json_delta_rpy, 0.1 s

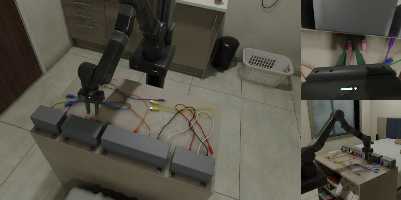R 671 -120 915, 17 3 -98, 18 -98 0, 29. Base. Camera 1232 287 1739, -66 -15 -74, -30 95 7

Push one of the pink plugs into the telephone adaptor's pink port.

{"arm": {"position": {"x": 0.6, "y": 0.7, "z": -0.6}}}
